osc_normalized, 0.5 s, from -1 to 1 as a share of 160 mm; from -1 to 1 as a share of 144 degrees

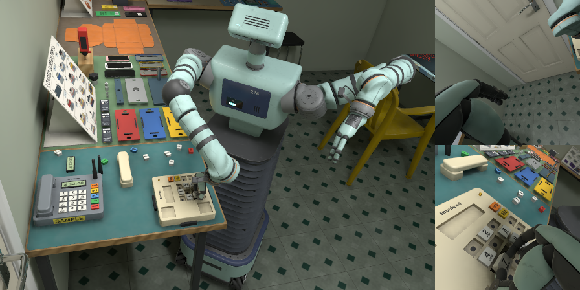R 483 -12 40, 23 -9 -97, -79 -60 -13, 10, tips 15 23 91, 15 54 92, 5 38 53. L 378 361 312, 0 0 -100, -98 19 0, 81, tips 13 10 103, 18 -89 104, 3 -90 105. Base. Camera 1299 288 933, -76 -23 -61, -38 92 11

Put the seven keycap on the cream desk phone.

[-0.024, -0.001, -0.040, 0.010, 0.018, 0.004, 1.00, 0.000, 0.000, 0.000, 0.000, 0.000, 0.000, 0.000, 0.000, 0.000, 0.000, 0.000, 0.000, 0.000, 0.000, 0.000, -1.00, 0.000, 0.000, 0.000, 0.000, 0.000, 0.000, 0.000, 0.000, 0.000, 0.000, 0.000, 0.000]
